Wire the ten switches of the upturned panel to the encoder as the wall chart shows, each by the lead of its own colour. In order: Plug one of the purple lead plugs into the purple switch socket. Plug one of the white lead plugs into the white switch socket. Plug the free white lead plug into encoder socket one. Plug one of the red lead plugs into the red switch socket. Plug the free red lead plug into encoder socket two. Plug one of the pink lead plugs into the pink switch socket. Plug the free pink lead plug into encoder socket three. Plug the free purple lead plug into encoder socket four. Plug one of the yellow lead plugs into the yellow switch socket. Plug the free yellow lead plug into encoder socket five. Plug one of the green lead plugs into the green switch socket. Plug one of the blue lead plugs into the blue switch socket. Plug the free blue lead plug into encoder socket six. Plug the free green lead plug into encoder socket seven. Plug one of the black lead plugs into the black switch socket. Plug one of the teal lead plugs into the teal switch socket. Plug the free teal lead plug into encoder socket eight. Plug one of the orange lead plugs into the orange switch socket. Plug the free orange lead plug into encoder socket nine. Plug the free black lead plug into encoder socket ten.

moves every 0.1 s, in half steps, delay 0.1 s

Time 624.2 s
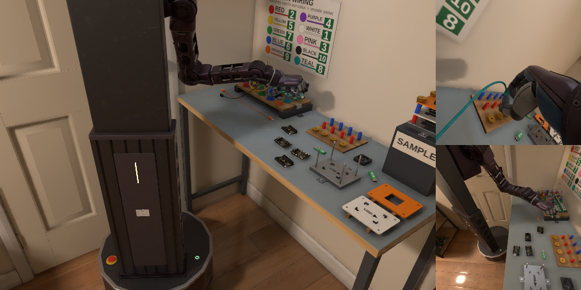C532 R583627547559581500580442483003t516527590i515548592m506538553r491536547l482535542e474614564

R533502548513446495500
R528504557511446505500
R524508566510448514500
R517512573507450525500
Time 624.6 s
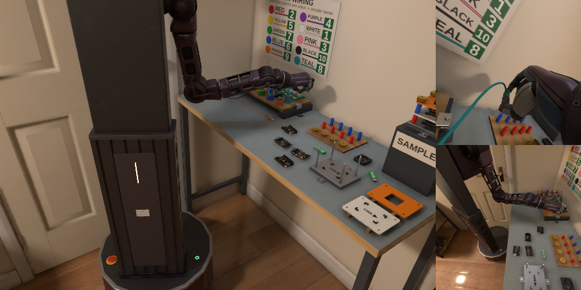C532 R590626557558577528579439505003t516527590i515548592m506538553r491536547l482535542e481620539

R512516577507456532500
R507520581505460538500
R503522583504464542500
R498524582502468546500
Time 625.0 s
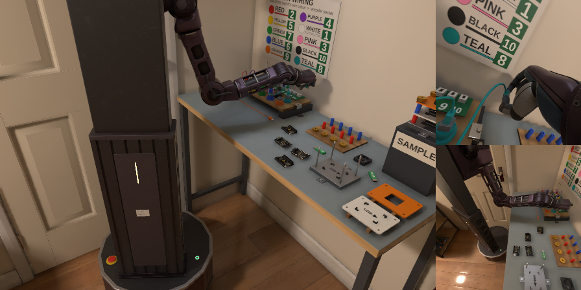C532 R592629573530583546584454528003t515528590i515548592m506538553r491536547l482535542e496616530

R495526580503472548500
R493528576503476548500
R489528571503480544500
R489526561502484538500
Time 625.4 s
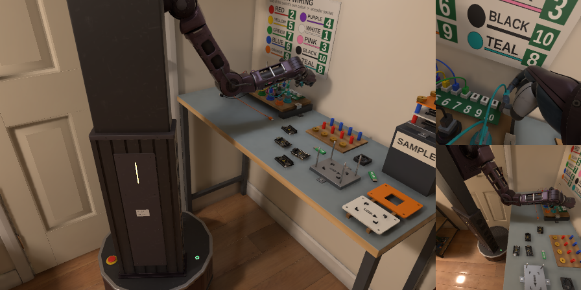C532 R591634590493586551587481545003t515528590i515548592m506538553r491536547l482535542e511609535

R488526548502490531500
R489524536502494518500
R488524528
R490514517t501516491i504485489
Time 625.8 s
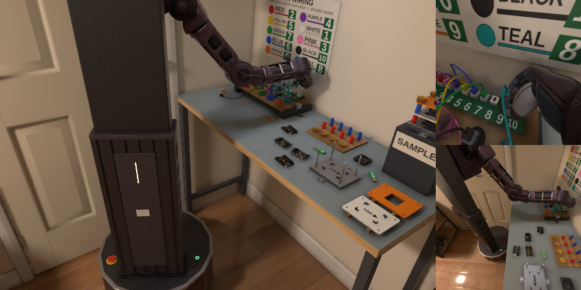C532 R588640600470581551585499552003t515527590i515548592m506538553r491536547l482535542e519603542

Rt500511495i502489493m500501499r500501499
Rt500507497i502492495
hold
hold
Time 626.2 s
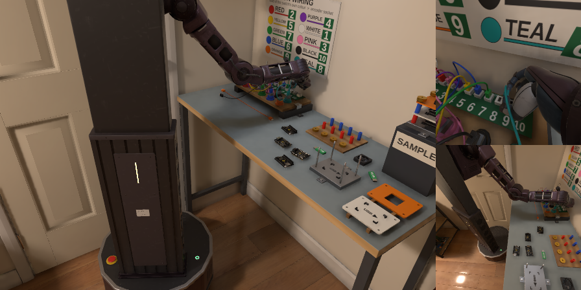C532 R587642603470581551585499552003t514528590i518548592m506538552r492536547l482535542e519603544

hold
hold
R497498498
hold
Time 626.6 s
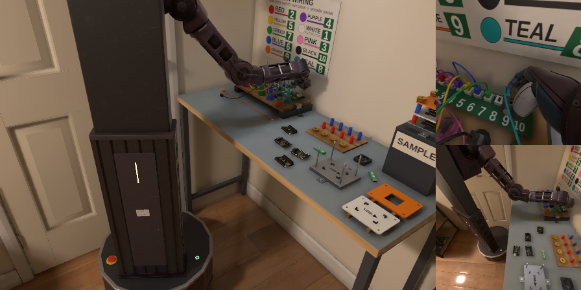C532 R587642603470581551585499552003t514527590i517548592m506538552r492537546l482535542e519603544

hold
hold
R498504503500506507500
R497508505501510513500
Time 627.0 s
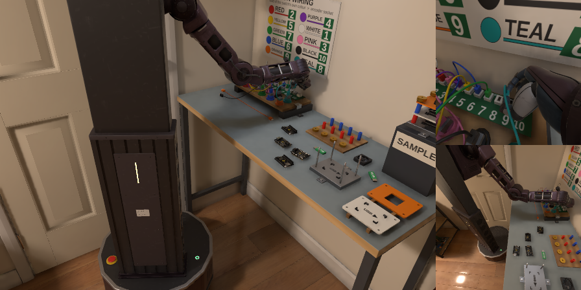C532 R587642602470581551585499552003t514527590i517548592m506538552r492537546l482535542e519603543

R493508510501510513500t501509496i500491495m500499501
R490504515501506508500
R488500514
R490500510
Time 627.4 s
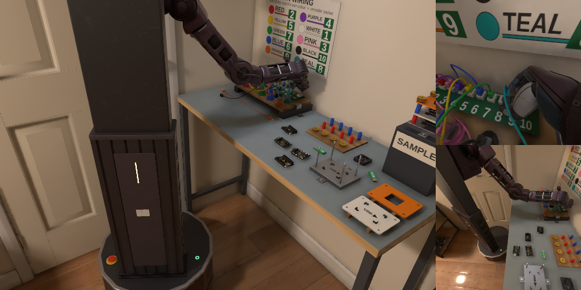C532 R586643605466578553588506547003t514527590i515548592m506538553r492537546l482535542e518603545

hold
hold
hold
hold
R497498500503500500500
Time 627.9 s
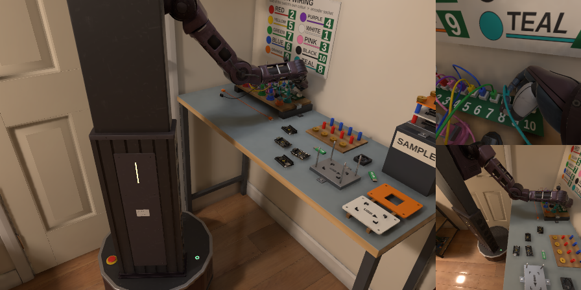C532 R585643606466578553588506547003t514527590i515548592m506538553r492537546l482535542e518604546

R496498502506498499500
R496502502
R497504500
R498504499500498500500
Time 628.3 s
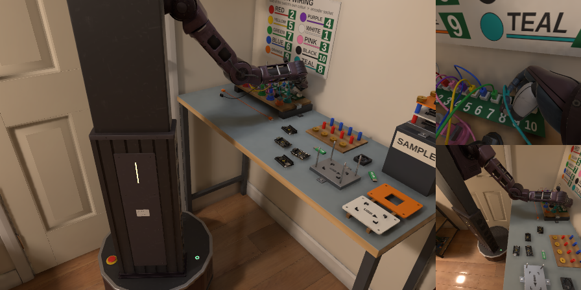C532 R585643606466576555588504548003t514528590i515548592m506538553r492537546l482535542e518604546

R497504500500496500500
R497504500498490499500
R497506500497488498500t501511495i502489493
R497506500494488498500t502513494i503487492
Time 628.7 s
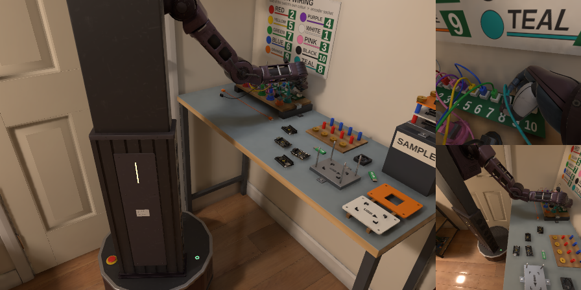C532 R585644606465577554586504551003t515527590i515548592m506538553r492537546l482535542e519603546

R496506502494490498500t501514493i502486491
R498504503495494497500t502516492i500485490
R496506502495500497500t502518490i502482488
Ri503482487
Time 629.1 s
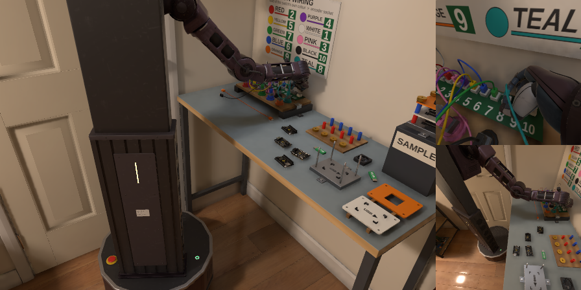C532 R585644606463579549583504556003t515527590i516548592m506538553r492537546l482535542e521600546

Rt502519489
hold
hold
R494508501501502498500
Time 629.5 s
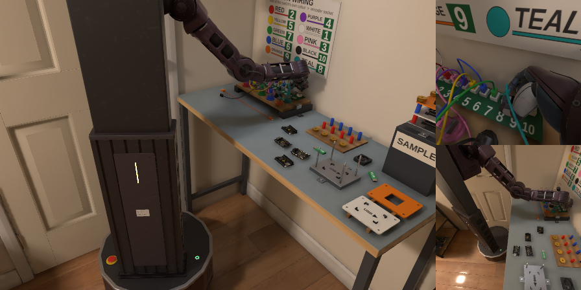C532 R585644606464580548583504555003t515527590i516548592m506538553r492537546l482535542e521601546

R493508500501502496500
R493508500494498491500
R493508503488494486500
R492510504486492488500
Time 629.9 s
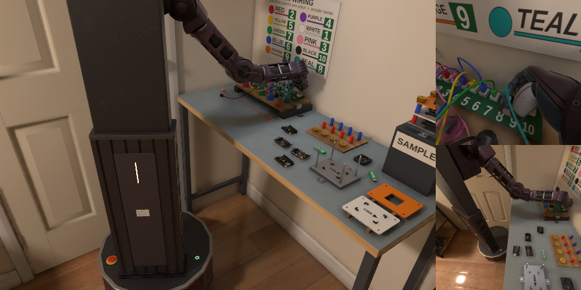C532 R585645606468582547583501555003t515527590i516548592m506538553r492537546l482535542e520602546

R493510503490492493500
R496512499502494504500
R497512498514500512500
R495512497518510513500
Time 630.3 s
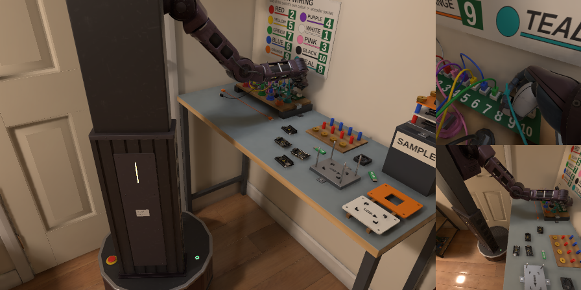C532 R585645606468584544581500559003t516527590i516548592m506538553r492537546l482535542e520602546

R495512497515514510500
R493512500503510502500
R493510503494502498500
R493510503492498497500
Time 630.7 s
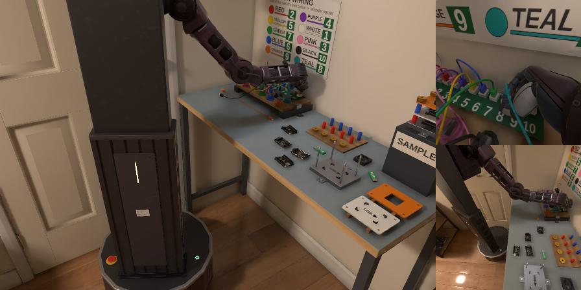C532 R585645606468579552585499553003t516527590i516549592m506538553r492537546l482535542e519603546

hold
hold
R494510501498498499500t502524485i505477482
R493508503497496498500t503525483i505476480
R493510503490494493500
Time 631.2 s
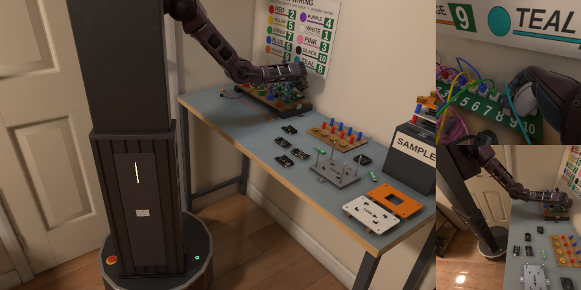C532 R585645606468580550584499554003t516527590i516548592m506538553r492537546l482535542e519603546

R492510504483490490500
R492510504483488490500
R493510503489490495500
R496512499504496505500
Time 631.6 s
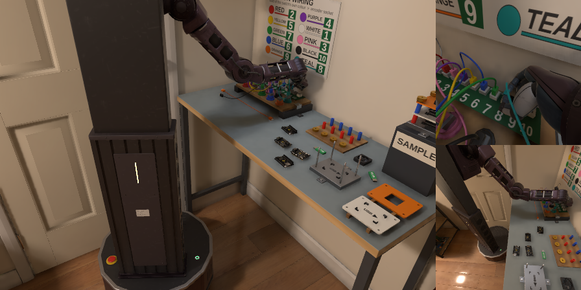C532 R585645606471586541581499559003t516528590i516549592m506538553r492537546l482535542e520602546

R497512498515502510500
R495514497518510513500
R495514497513514509500
R494512501502510504500
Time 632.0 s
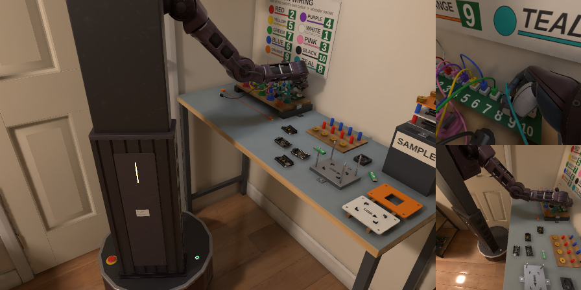C532 R585645606468582548581498558003t516528590i516549592m506538553r492537546l482535542e520602546

R493512503494502498500
R493512503492498497500
hold
hold
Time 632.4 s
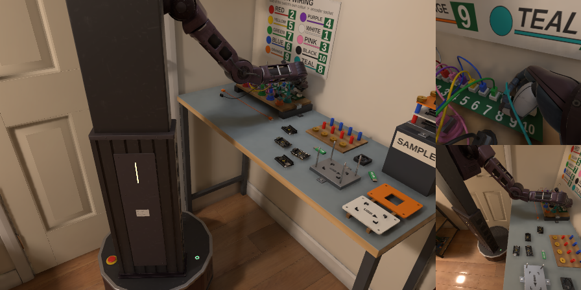C532 R585645606469581549584498555003t516528590i516549592m506538553r492537546l482535542e519603545

R494510501497498500500
R493510503497496498500
R493510503492492494500
R492510504485488490500
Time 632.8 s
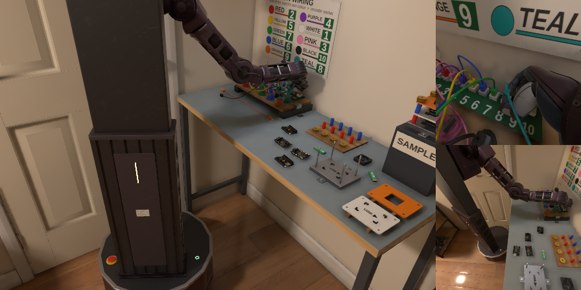C532 R585645606469582548583498556003t516528590i516549592m506538553r492537546l482535542e519603545

R492512504483488490500
R493512503489490495500
R494512501502494504500
R496512499515500510500
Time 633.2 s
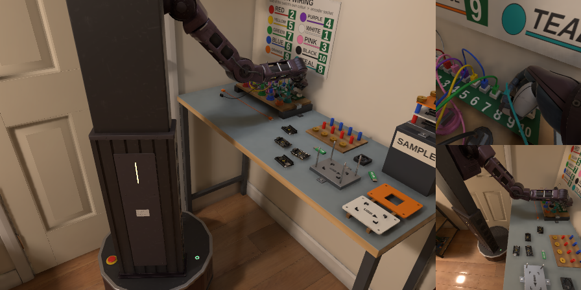C532 R585645606472588539579498562003t516528590i516549592m506538553r492537546l482535542e520602545

R495514497518510513500
R495512497514514512500
R493510500502508504500
R493508503494502498500
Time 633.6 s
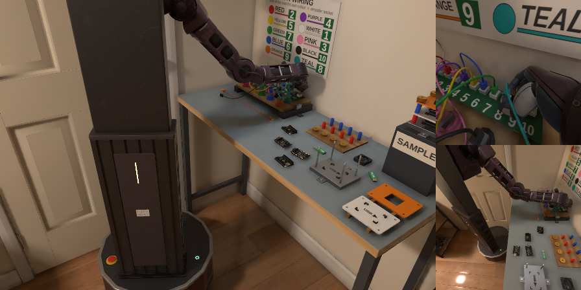C532 R585646606468581549582497558003t516528590i516549592m506538553r492537546l482535542e520602545

R493508503493498495500
hold
R493508503497500500500
hold
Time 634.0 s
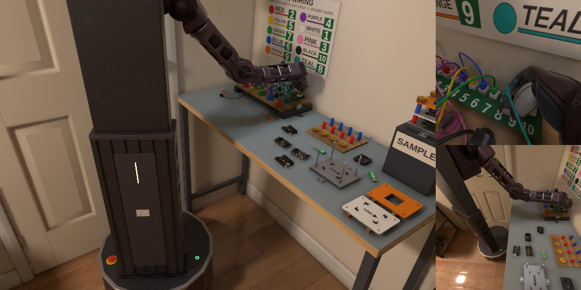C532 R585646606470583547582497558003t516528590i516549592m506538553r492537546l482535542e519602545

hold
hold
R494504501500500500500t502524484i505477482r500499501l500500501e497502508
R497500500t500515492i502487491m500499504r500498503
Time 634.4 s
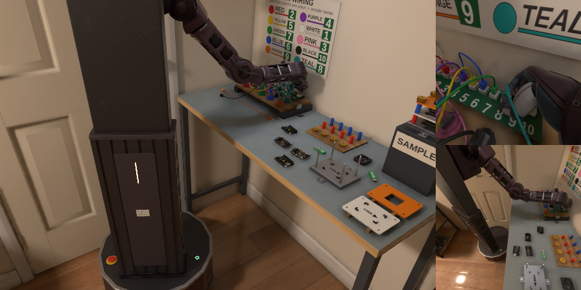C532 R585646606470583547582498557003t516528590i516549592m506538553r492536546l482535542e519602545

R497500500t499502498i500500497m500501506r500498507l501498504
Rt499498500i499505499m500499508r500499505l501498506
Ri499505500m500500506
R500498500t498497501i498505501r500500502
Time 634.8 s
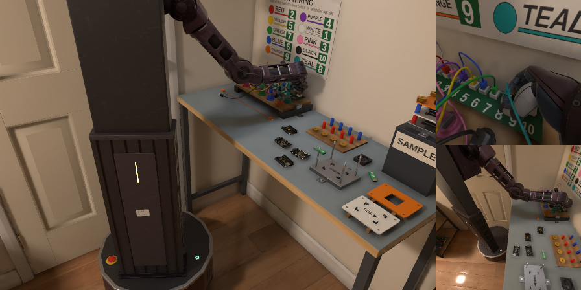C532 R585646606469583547582498557004t515527590i515551591m506537560r492534552l482533547e519603546

R505494493i499502500
R508488486t499498500r500500502l500500501
R513480475t500499500l500500501
R519474467500502497500t501498500i500502500
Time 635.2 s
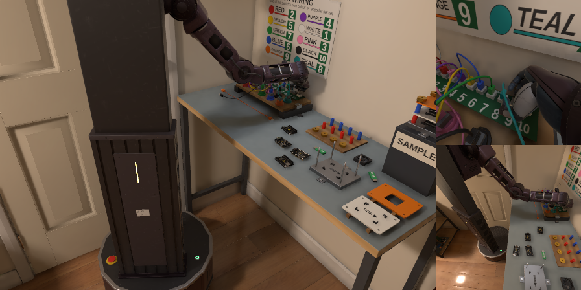C532 R586645604469583547582498557009t514524591i515554591m506537562r492534554l482533549e519602545

R517466456496510492500
R512462445490518486500t500499500r500499501
R506460426483528478500
R503460409480532473500
